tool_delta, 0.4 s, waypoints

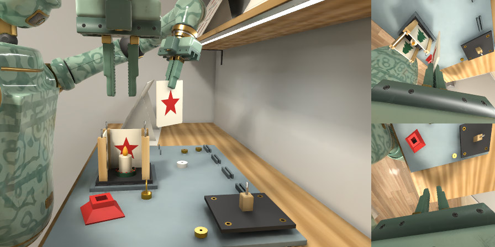R -93 28 429, 0 100 0, 99 0 15, 19. L -40 38 775, -24 93 -29, 76 -1 -65, 3. Base. Camera 322, 0 18 98, 100 -2 0

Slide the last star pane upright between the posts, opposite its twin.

R500500500 L432466480524499557497 B500500500
